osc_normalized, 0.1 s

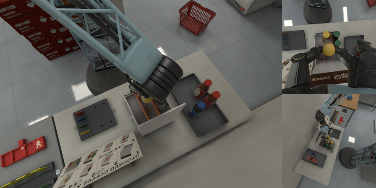R 656 250 361, -41 1 -91, -6 100 4, 31, tips 0 -29 175, 30 95 176, 0 25 177, -30 97 176. Base. Camera 913 184 902, -38 5 -93, 24 97 -4

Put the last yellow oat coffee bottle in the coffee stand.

[0.001, -0.006, -0.080, 0.016, 0.003, 0.100, 0.78, 0.000, 0.000, 0.000, 0.000, 0.000, 0.000, 0.000, 0.000, 0.000, 0.000, 0.000, 0.000, 0.000, 0.000, 0.000]
